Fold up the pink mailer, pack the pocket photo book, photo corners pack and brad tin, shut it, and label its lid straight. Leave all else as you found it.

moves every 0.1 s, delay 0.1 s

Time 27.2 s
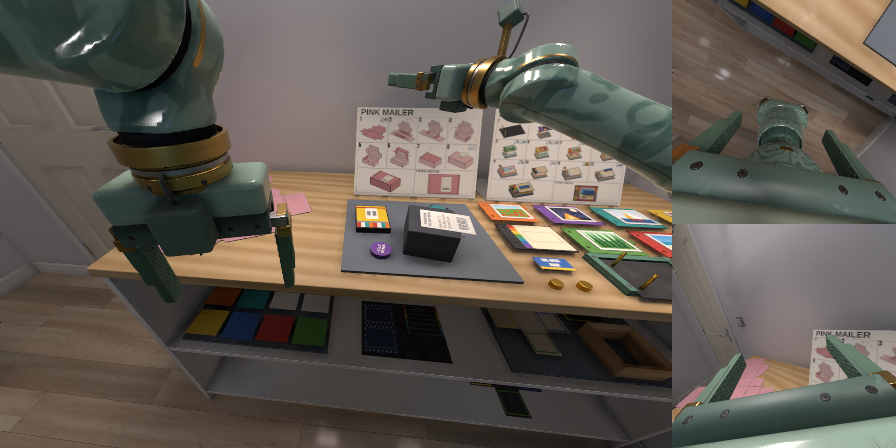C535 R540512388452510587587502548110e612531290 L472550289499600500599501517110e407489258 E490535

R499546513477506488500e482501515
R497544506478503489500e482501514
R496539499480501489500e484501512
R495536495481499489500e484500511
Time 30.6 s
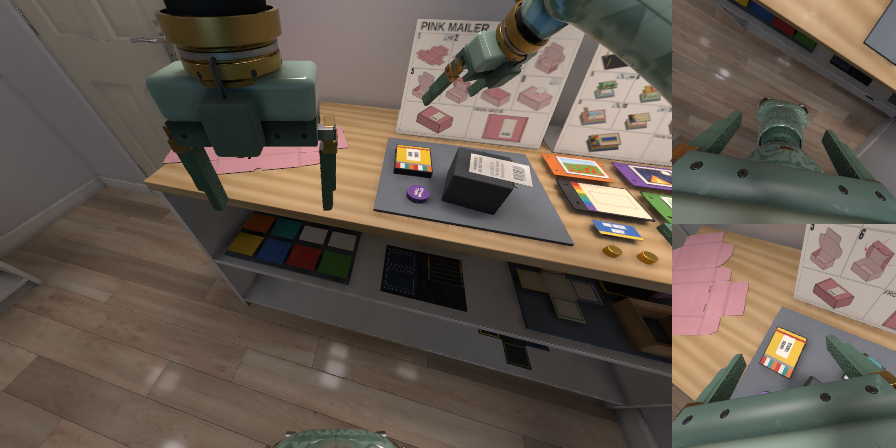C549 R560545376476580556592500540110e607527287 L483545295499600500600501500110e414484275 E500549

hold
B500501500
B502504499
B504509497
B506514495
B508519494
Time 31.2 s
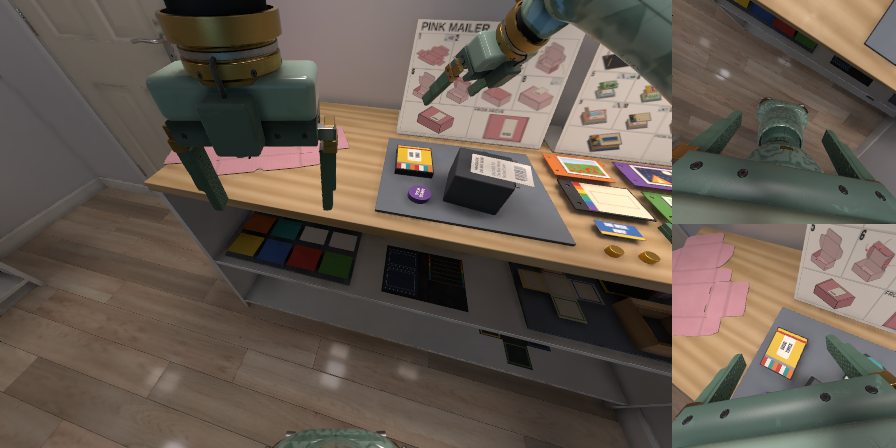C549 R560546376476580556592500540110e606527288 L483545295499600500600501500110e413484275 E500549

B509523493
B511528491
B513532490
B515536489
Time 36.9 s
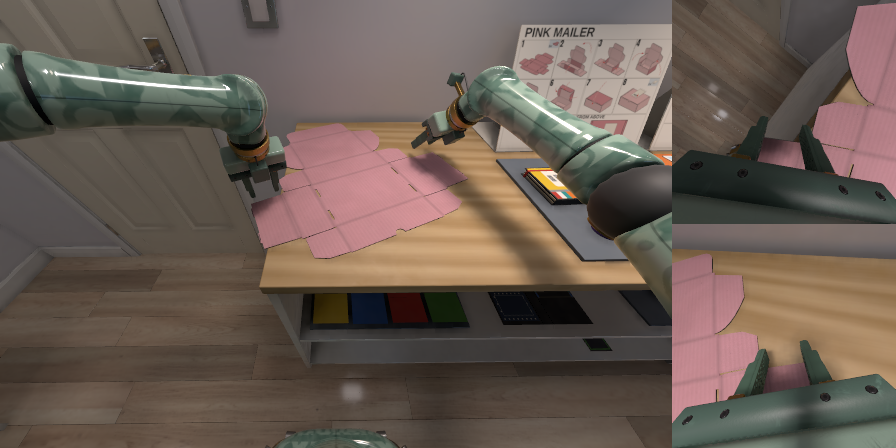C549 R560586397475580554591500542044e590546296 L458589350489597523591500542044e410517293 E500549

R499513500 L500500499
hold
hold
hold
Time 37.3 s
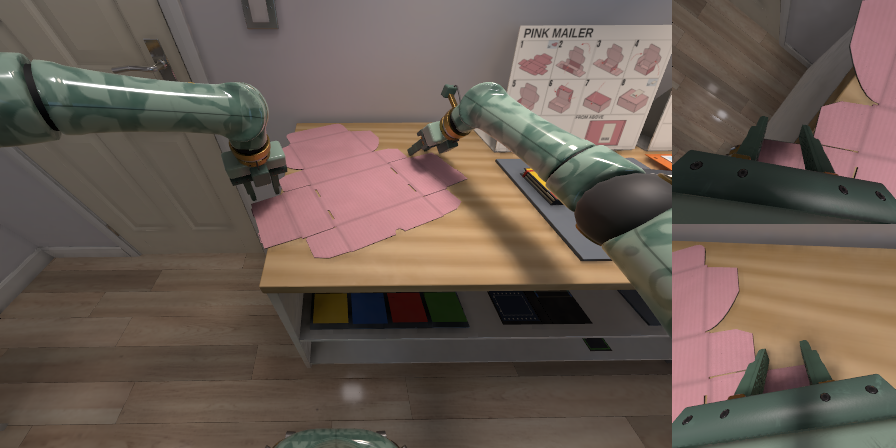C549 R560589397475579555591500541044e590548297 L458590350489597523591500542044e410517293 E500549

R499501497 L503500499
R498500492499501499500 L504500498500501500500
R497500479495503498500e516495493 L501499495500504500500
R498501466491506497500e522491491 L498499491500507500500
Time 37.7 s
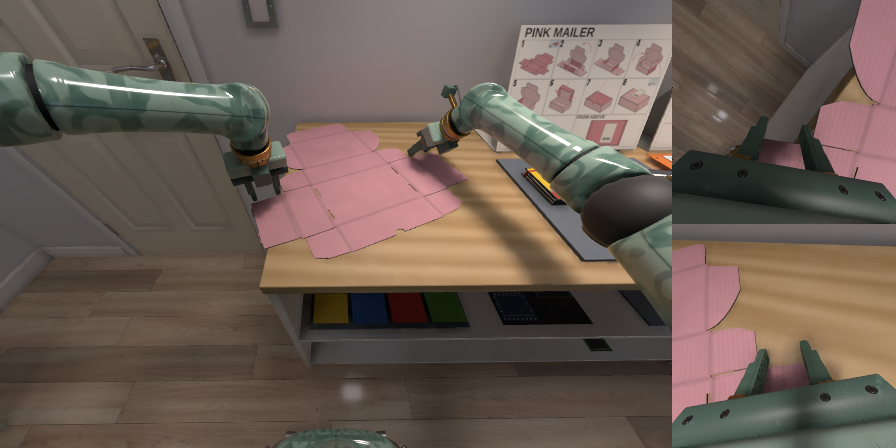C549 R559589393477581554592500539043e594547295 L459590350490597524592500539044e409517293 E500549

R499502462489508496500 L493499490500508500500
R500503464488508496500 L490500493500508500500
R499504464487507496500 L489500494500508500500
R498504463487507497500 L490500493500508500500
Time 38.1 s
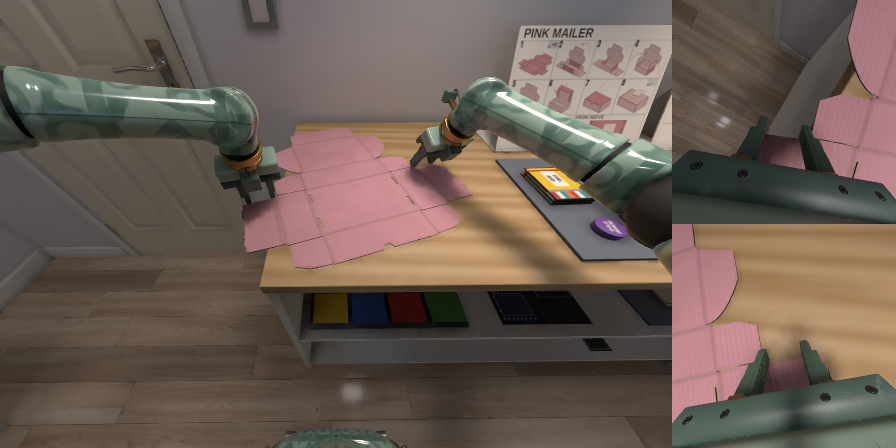C549 R559589378488590542596500528043e601543292 L455590346493597525596500528044e403518290 E500549

R498505462487508497500 L491499493500508500500
R498505463487508497500 L492499494500508500500
R497505462490507498500 L492500494500508500500
R497505462493507499500 L492500493500508500500
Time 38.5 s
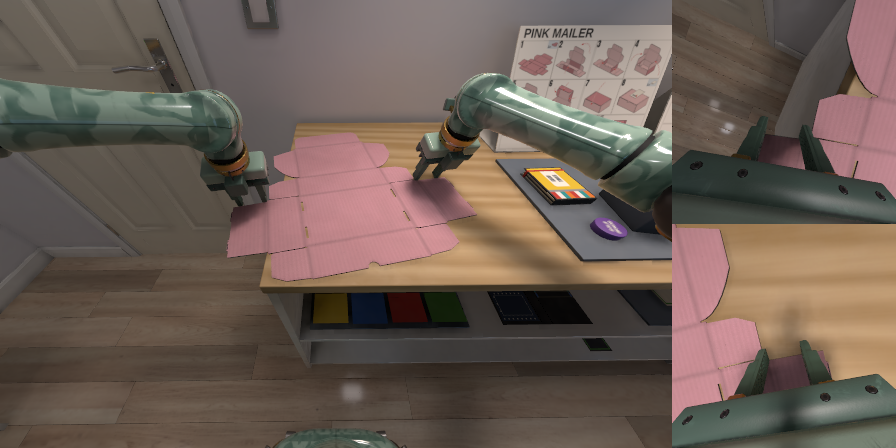C549 R558589363495596529599500516043e605540290 L452590344496596526599500516044e397519287 E500549

R497505461496508499500 L493500493500507500500
R496505462498508500500 L493500493500507500500
R496506461498508501500 L494499493500508500500
R496506463498507501500 L494499494500508500500
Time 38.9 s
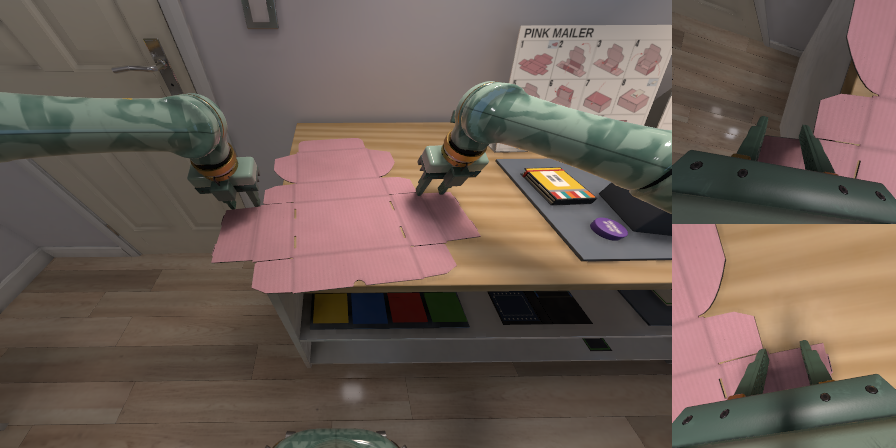C549 R557589347499596528600500504044e612538285 L448590341499596526600500504044e392521283 E500549

R499505477498505500500 L495498497
R502505493 L496497502
L498497503
hold
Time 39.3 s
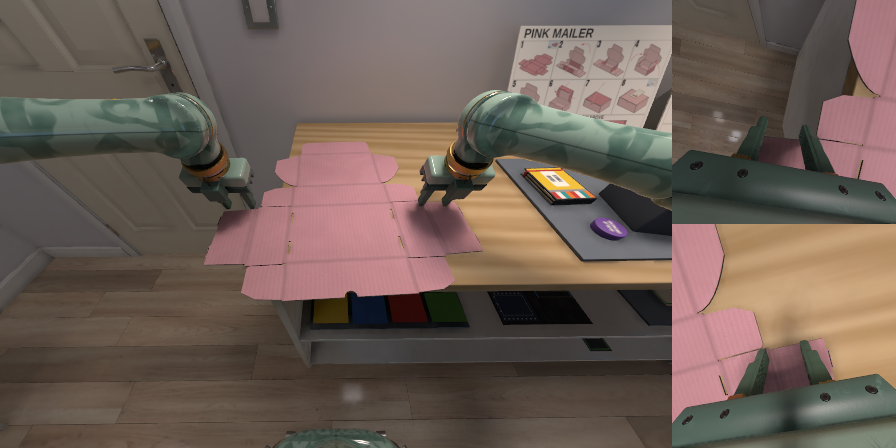C549 R556589342501596527600499500044e613537283 L447589341500596526600500500044e391521282 E500549

R502504500
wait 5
L501499500
hold
hold
hold
R502498500 L503502501500497501500
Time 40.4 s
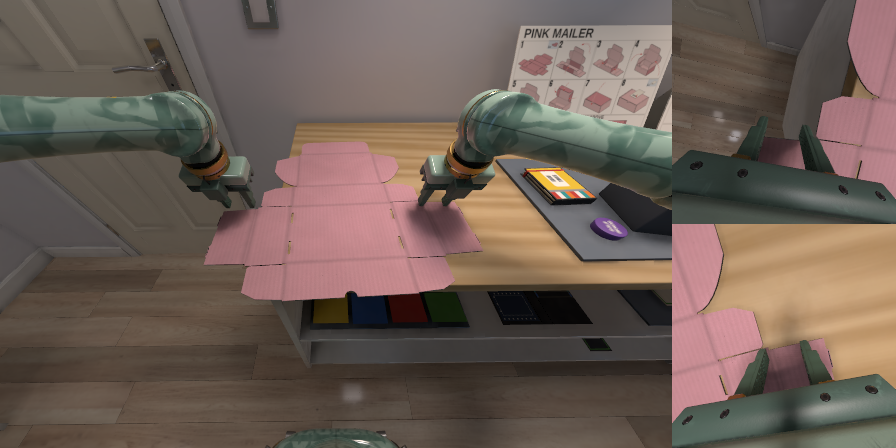C549 R556589342500596527600500500043e613537283 L447589341500596526600500500044e391521282 E500549

R503493502499500500500 L505504503499495501500
R507493512500497500500
R510497520500494500500
R507505515
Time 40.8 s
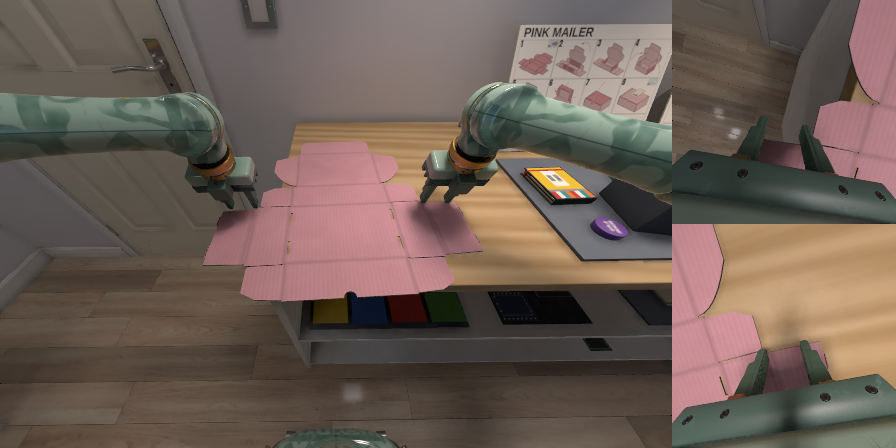C549 R558587345500597526600499503044e612537284 L448590341498597525600501505044e393520284 E500549

R503510505
R501507500
R500502499
hold
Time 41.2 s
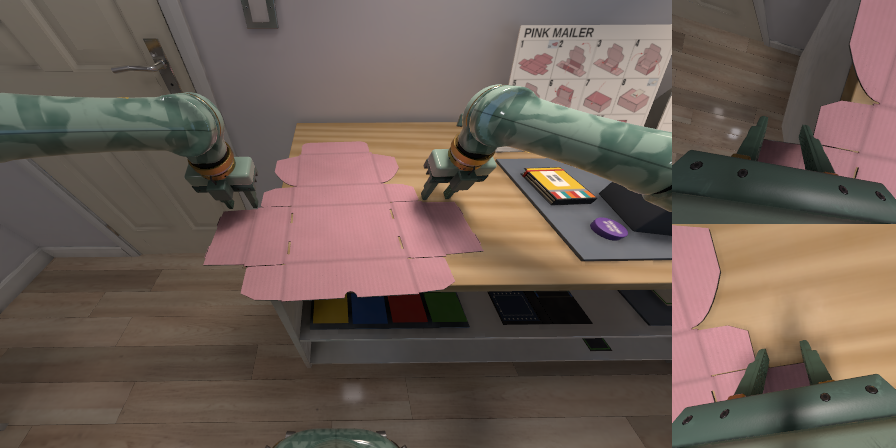C549 R560590348499597526600500505044e612538284 L448590342498597525600501505044e393521284 E500549

hold
hold
hold
L500500499
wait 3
R498501497 L501500498500499499500
R496500494 L503500497
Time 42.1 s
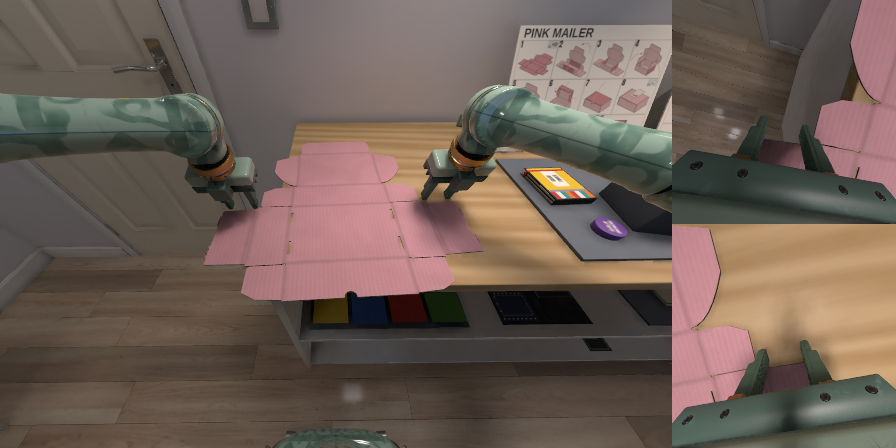C549 R559590348499597526600499505044e612538284 L448590341499597525600500505044e392521284 E500549

R494500488500501501500 L502499496501501500500
R493501483500503501500 L500499496501503500500
R494501483500504500500 L498499496500504500500
R496501485500503500500 L498499498500504500500
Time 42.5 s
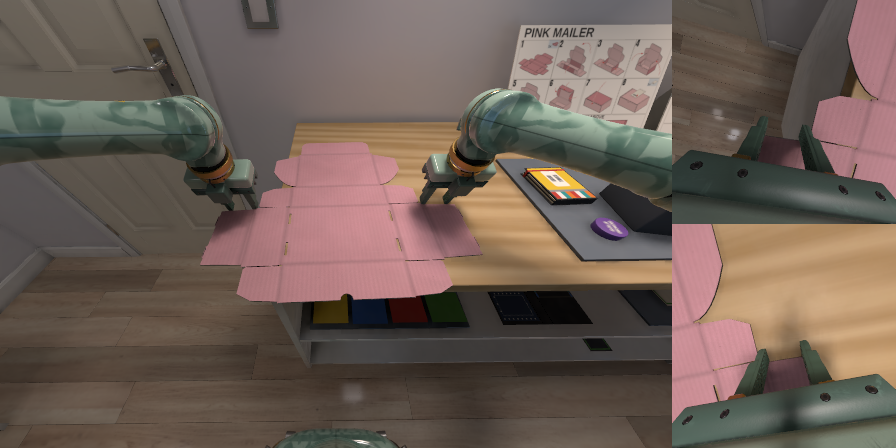C549 R557589343500596527600499502043e614537283 L448590340499597526600500502043e391521283 E500549

R499500491499502501500 L498498501
R501500498 L497497503
R502500501 L497497502
hold
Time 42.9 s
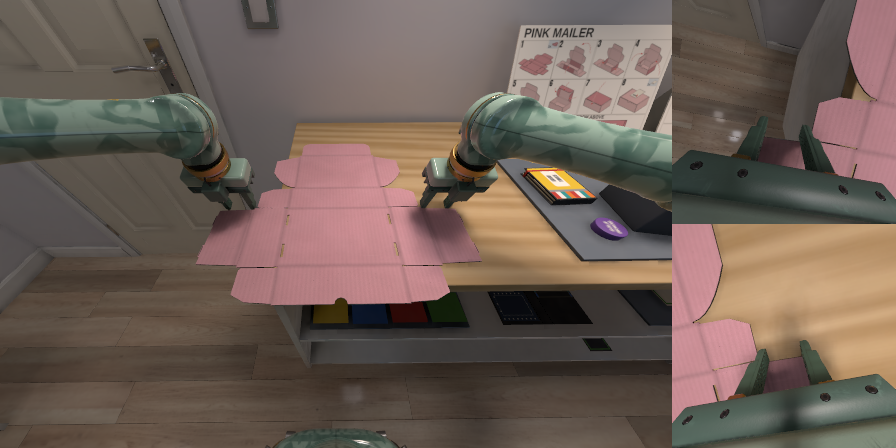C549 R557589341500596526600500500043e614537282 L447589341500596526600500500044e391521282 E500549

hold
hold
R494479497502500500500 L496486511499500493500
R484462493504500500500 L493476522498501486500
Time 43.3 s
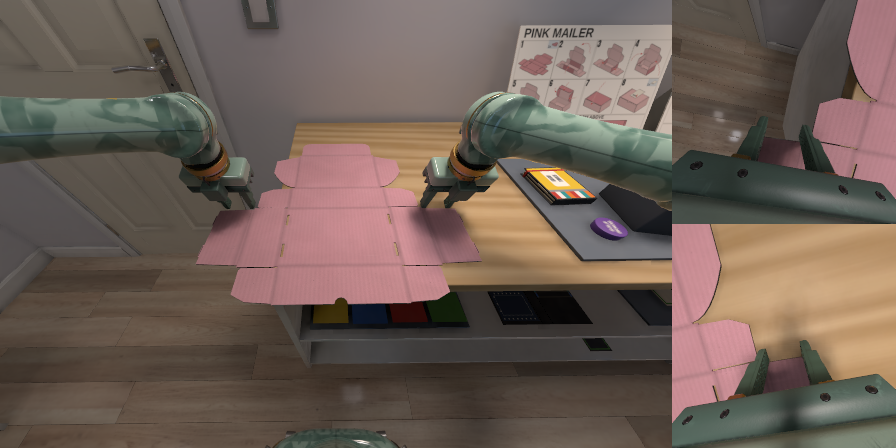C549 R556586340500596527600500500044e614536282 L446587342504597525600496500044e389521281 E500549

R465469484507500500500 L498484528497502477500
R450489476509500500500 L507499531497502471500
R443498473510499500500 L510506533497502468500
R442499473511499500500 L510506533497502467500
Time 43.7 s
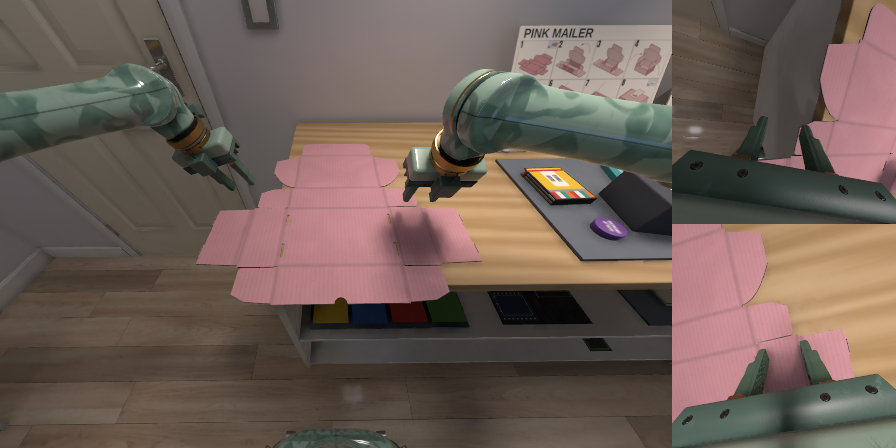C549 R537579332500592539600500500044e606529288 L448584356542589519591458499044e388531282 E500549

R442500474512498500500 L510505532498502467500
R442503476511497501500 L510505531498502468500
R445507482511494501500 L511510528498501472500e534541519
R449509488511492501500 L511514523498501477500e543538520
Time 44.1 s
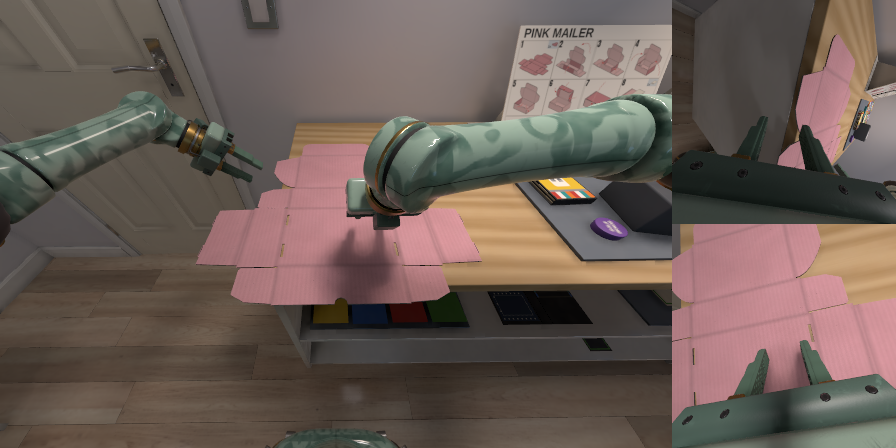C549 R513580323498583555600499505044e586525298 L452587369577562514563422499044e399547289 E500549

R461508492509493501500 L510515514498501483500e541526516
R482504497 L506509505
hold
R501499499
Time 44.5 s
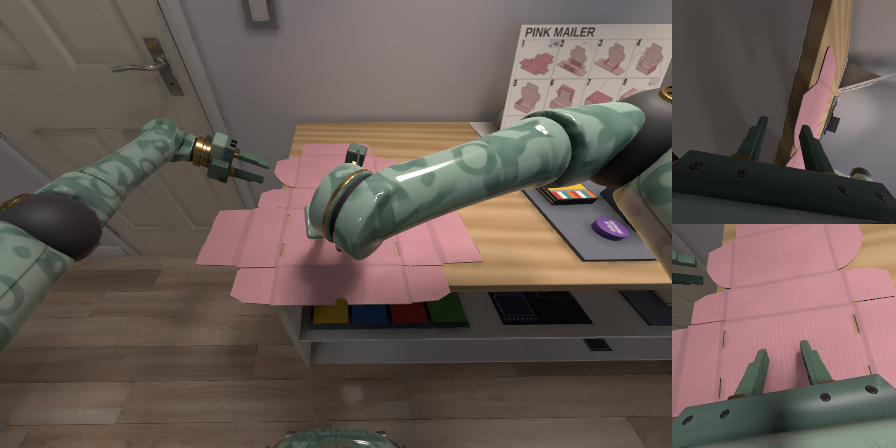C549 R502582321494579561599499511044e576527301 L454591373586550512550413500044e410554294 E500549

L500500500500499500500
hold
hold
R500507500500500500540 L510499499
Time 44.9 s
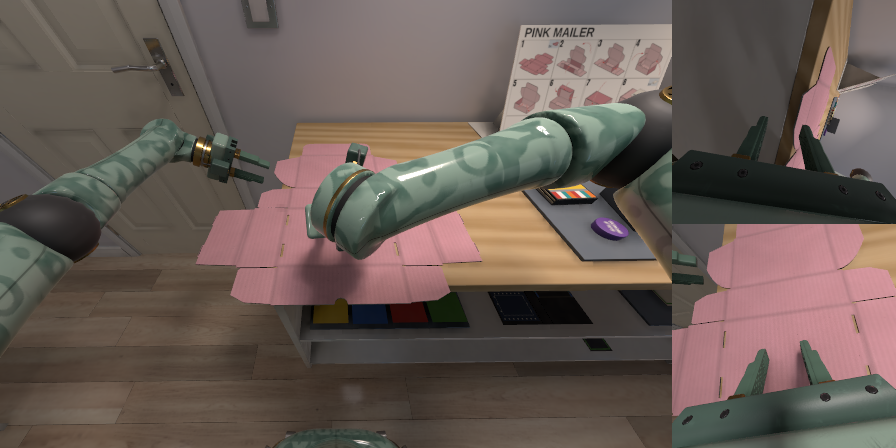C549 R503582321493579561599500511044e576527301 L454591373586550513550413501044e409554294 E500549

R500514500500500500540 L520499499
R500516500500500500540 L524499500e506508500
R500514499500500500512 L522498500e508509501
R500508499 L516491499e503506500
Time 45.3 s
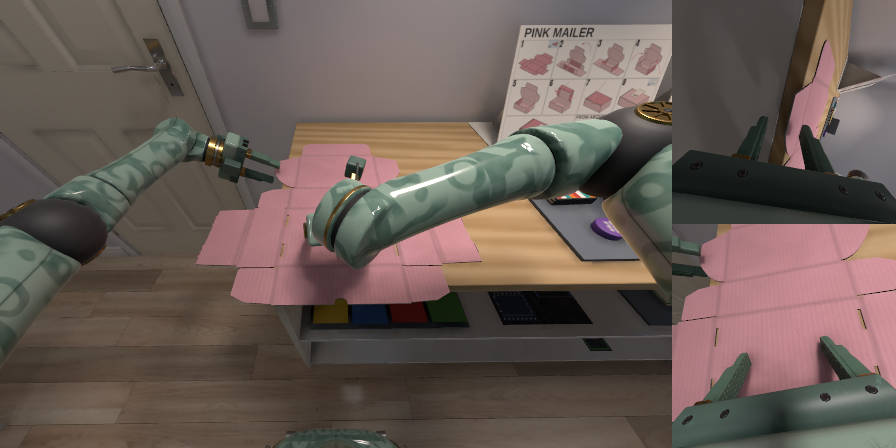C549 R502588321493578562599499511096e576531301 L463591373586550513550413501044e411557294 E500549

L509485499e499502500
L503489500e499499501
L501495500e499498502
hold
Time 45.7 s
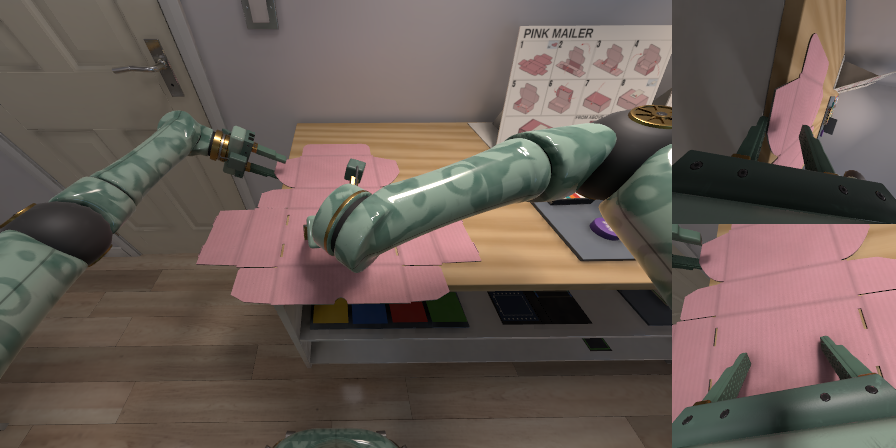C549 R502588321493578562599499511096e576532302 L466586373586550513550413501044e411557294 E500549

hold
R500506499 L500495500500501500460
R500507499 L500490500503501499460
L501479496514500499467e479511488
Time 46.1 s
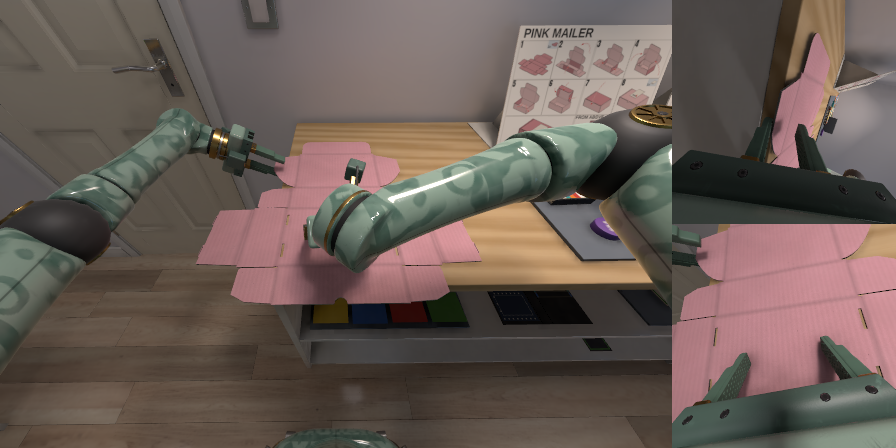C549 R502588321493578562599499511096e576532302 L466584373586549513550413499005e410556294 E500549

L500470491526500498500
L498462483536501497500
L498459476541503495500
L499461469543505494500
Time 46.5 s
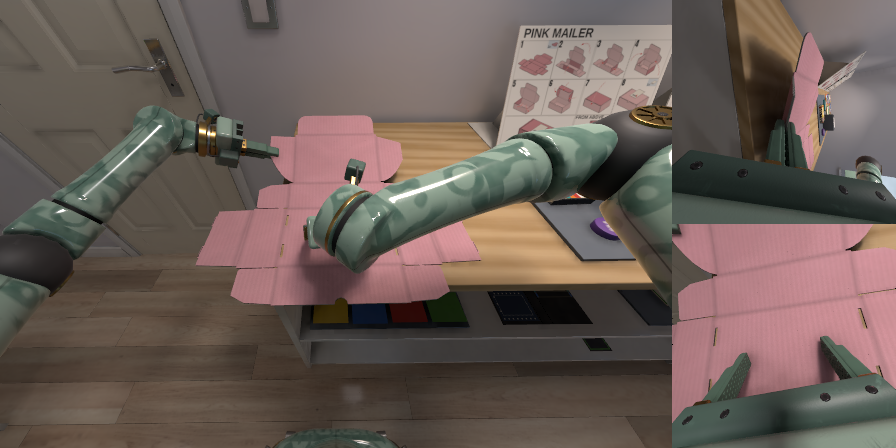C549 R502588321493578562599500512096e576532301 L466570367588533534546422457002e395565281 E500549

L499466465543507493500
L499473462540510493500
L499480460537511494500
L499487459534512496500
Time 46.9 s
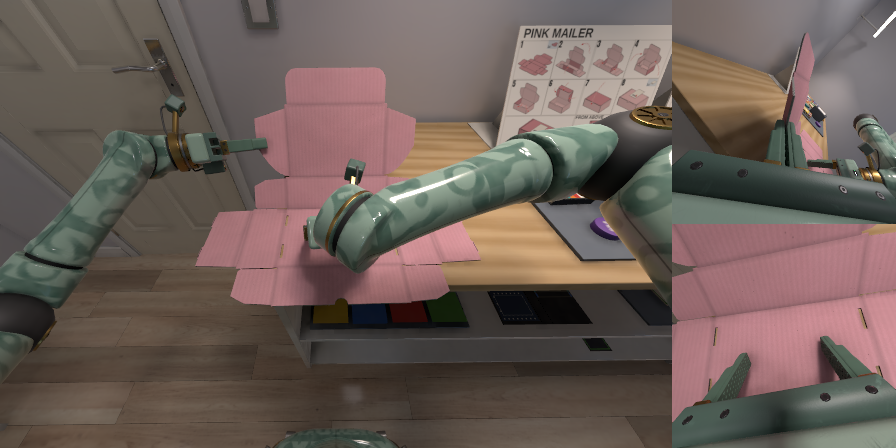C549 R502588321493578562599500513096e576532301 L465557352594503535533459415002e391579268 E500549

L499493459533513497500
L499499460531513498500
L499504462529513499500
L499509464528513500500
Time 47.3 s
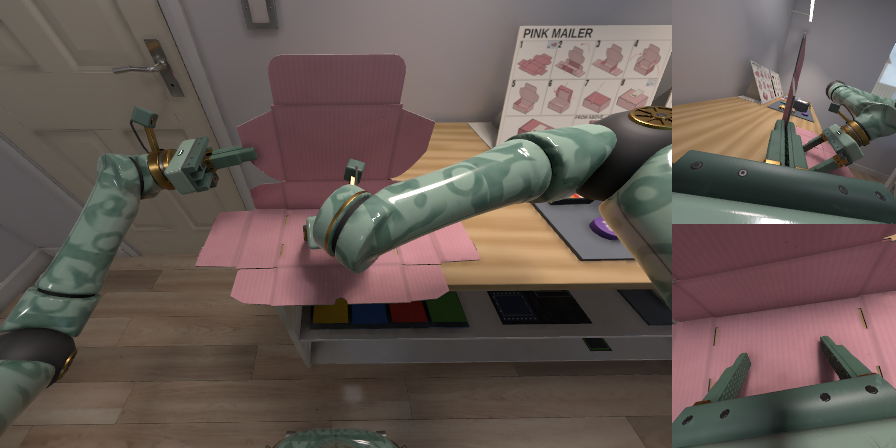C549 R502588321493578562599499513096e576532302 L465553335598488516517505401002e395589262 E500549

L499513466527513501500
L498517469525512503500
L498519473524511504500
L498518481518509503500
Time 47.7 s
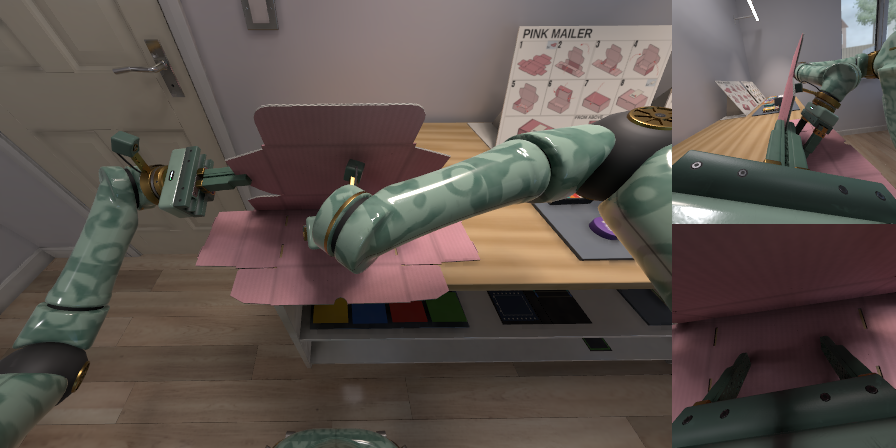C549 R502588321493578563599500512096e575532302 L465557321599490496501544410002e398593260 E500549

L498515490510506502500e498500497
L498505506496502501500
L498496522482500500500
L498492538470499500500
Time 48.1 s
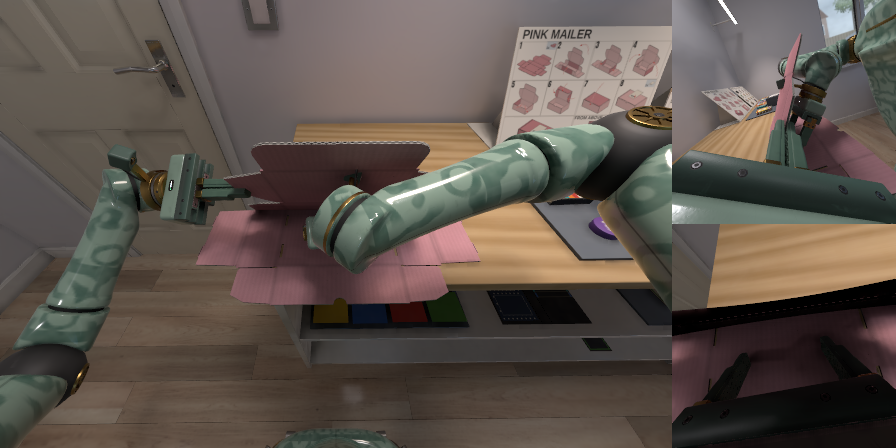C549 R502588321493578563599499511096e575532302 L465557322599490492497542409002e397591262 E500549

L498493548463498500500e508485528
L498500555458497500500e520490530
L498507557457497501500e524489530
L498514548462498501500e521490524
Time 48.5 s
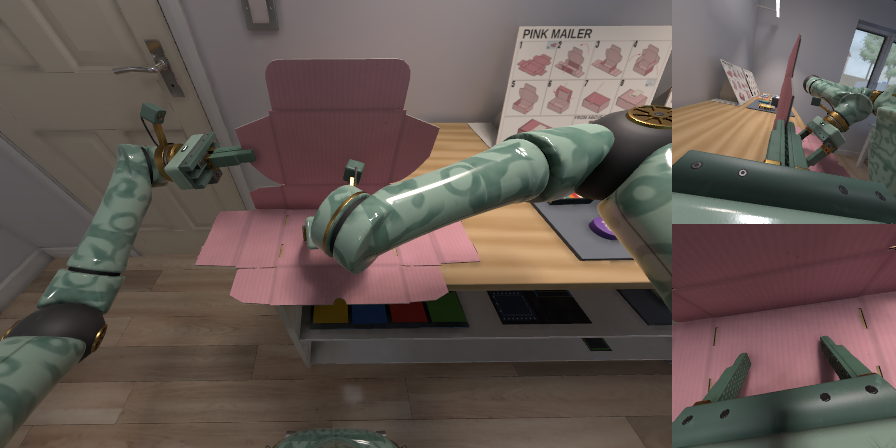C549 R502588321493578562599499511096e575532302 L465554343599487501499485401002e404585275 E500549

L499518536469498502500e514492517
L499519530473498502500e513493514
L499519527475499502500e514493514
L499515517483500502500e510495509
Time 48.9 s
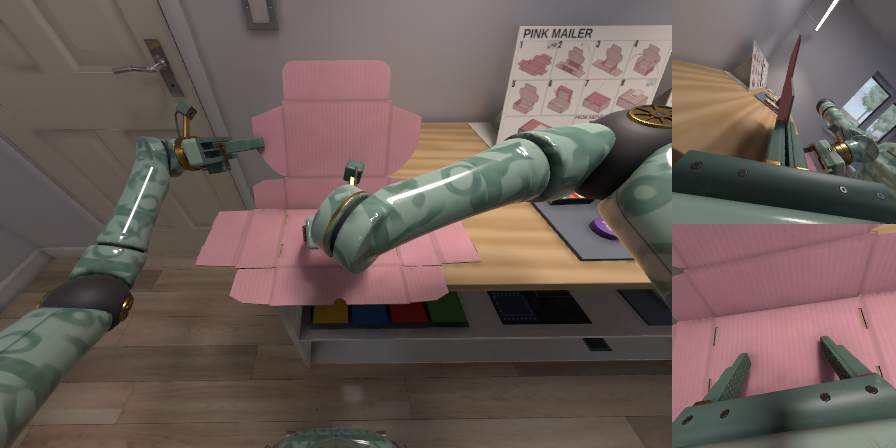C549 R502588321493578562599499512096e575532302 L465559357599489508501446416002e411581282 E500549

hold
hold
hold
L500500501500500500500
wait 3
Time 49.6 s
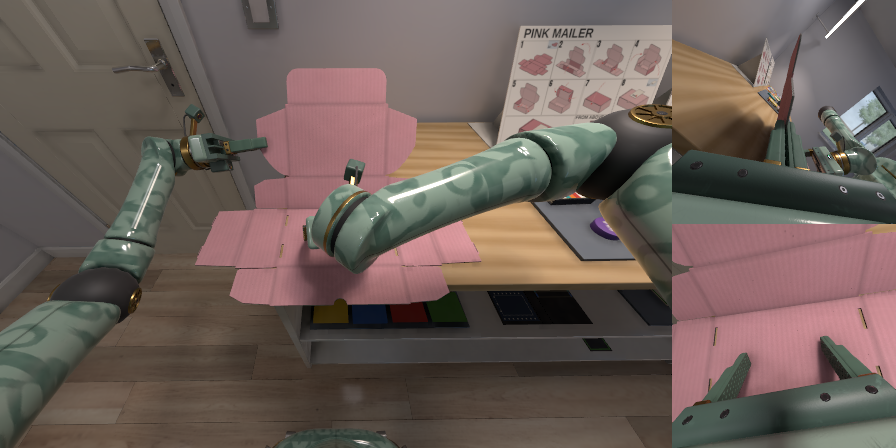C549 R502588321493578562599499512096e575531302 L465560359599490510502442419002e412580283 E500549

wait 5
L500500501500500500518
hold
hold
hold
L490503499499500501500
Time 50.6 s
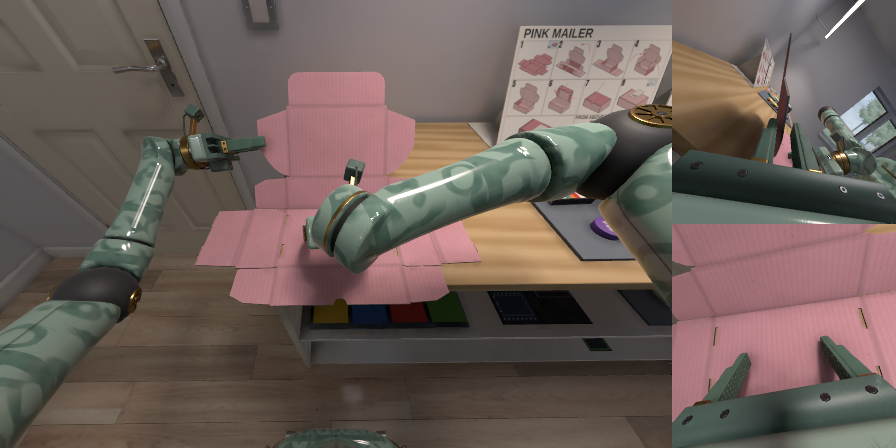C549 R502588321493578562599499512096e575531302 L465560359599490510502442419020e412580283 E500549

L470506497e492498498
L466507497e492497498
L483504499500501500500e496498500
hold
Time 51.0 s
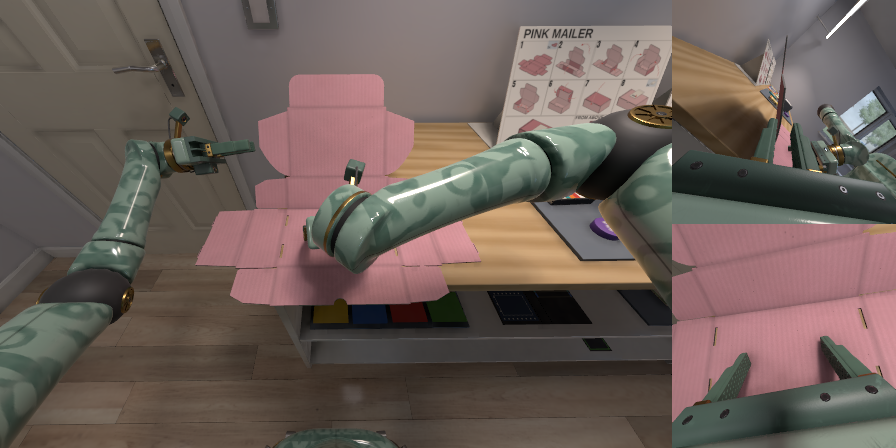C549 R502588321493578562599499512096e576532302 L454562358599491510502441419020e409579282 E500549

hold
hold
hold
hold
L501502501
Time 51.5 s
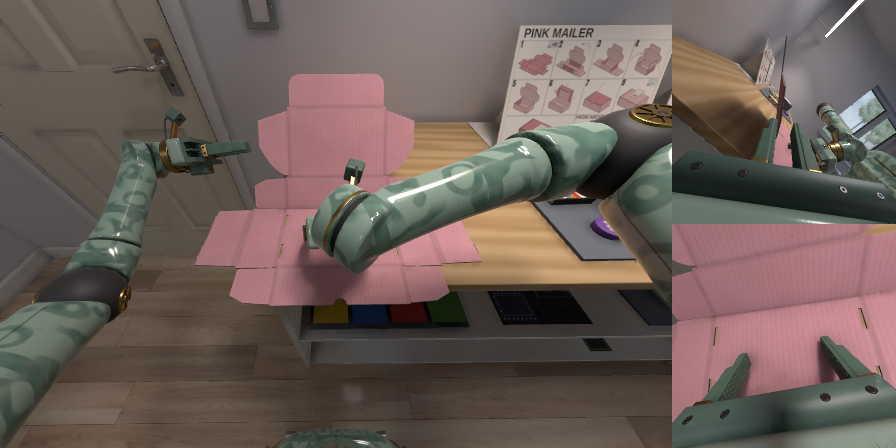C549 R502587321493578562599499512096e575531302 L454562358599491509502441419020e409579282 E500549

hold
hold
hold
R502508501 L499508501488495508480
L498516502476491517500
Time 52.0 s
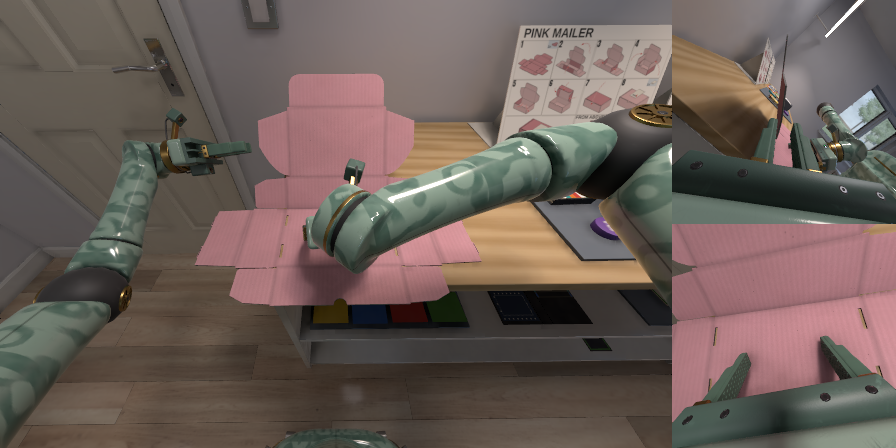C549 R502587321493578562599499512096e575531302 L454562358599492510503439421020e407580281 E500549

R502509501 L497518501472490520500
L498519500471489520500
L497520499471489520500
L496519499472489519500
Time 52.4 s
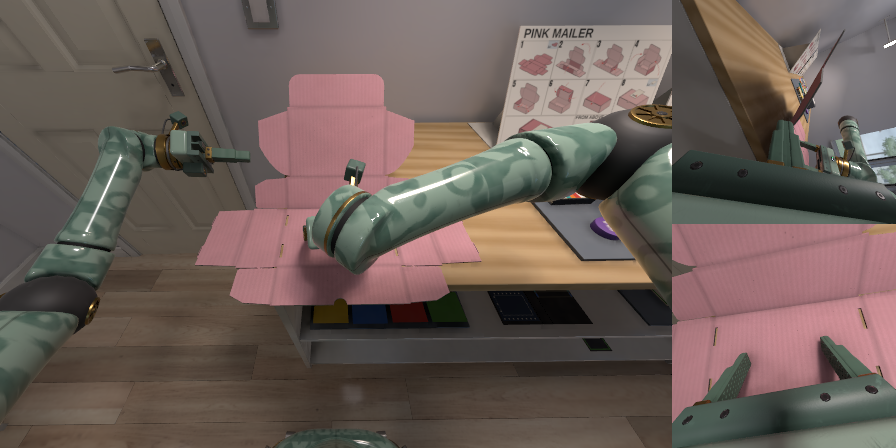C549 R502587321493578562599499512096e576532302 L453571358593529521535418455000e397575278 E500549

L496520498471489519500
L500523495472490519500
L516526492482493513500
L529526489491496507500
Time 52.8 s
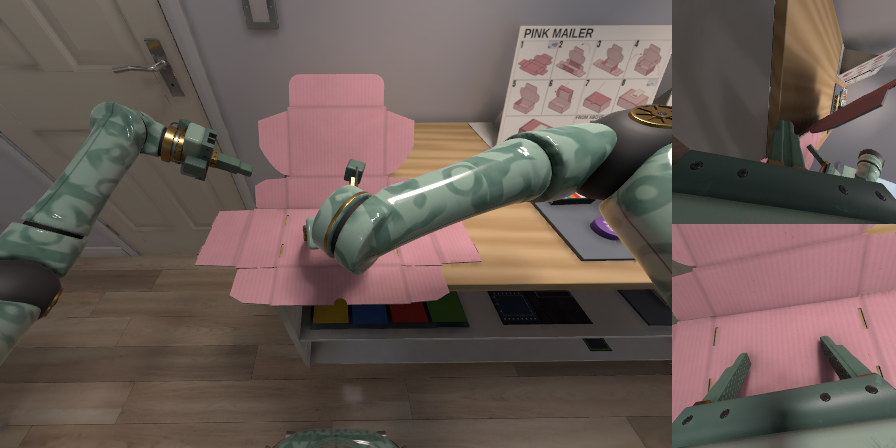C549 R502587321493578563599499512096e576532302 L453580356578560517562421495000e394567280 E500549

L522514483496499503500
L508499477499500502500
L501493473500500502500
L501494471500501503500
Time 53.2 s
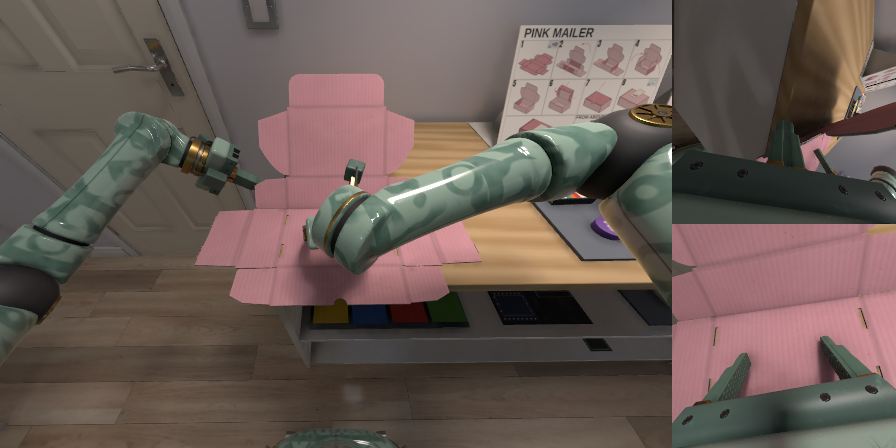C549 R502587321493578562599499512096e576532302 L460583348575565516566424501000e390569275 E500549

L505495471499501504500
L509494472499501504500
L515492475500501506500e496495498
L520492479500501508500
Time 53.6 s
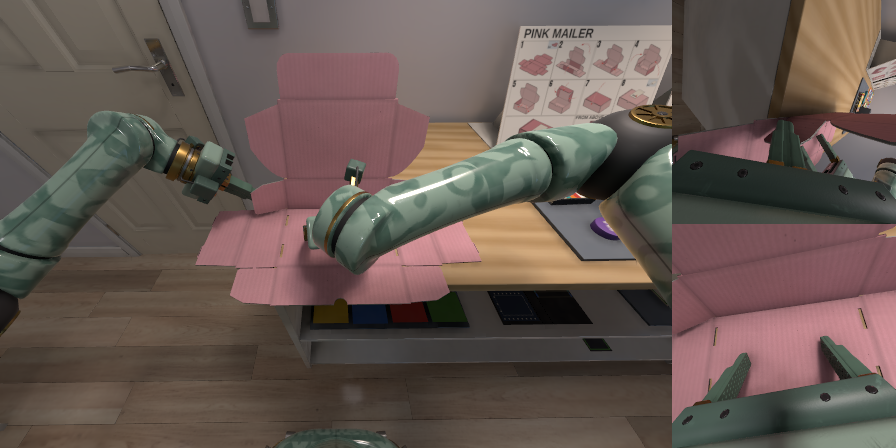C549 R502587321493578562599499512096e576531302 L463580335570569515570429501000e386567272 E500549

L524492488499501509500
L526494496499501509500
L528500503500501508500
L528506507500500507500
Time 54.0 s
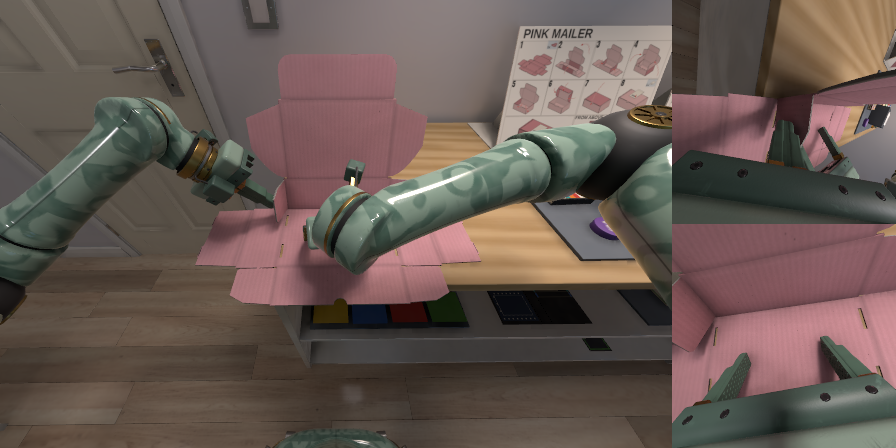C549 R502588321493578563599499512096e575532302 L473577331561578515579439500000e392563280 E500549

L526510509500500507500
L521512510500500507500
L517513511500500505500
L512512512500500504500
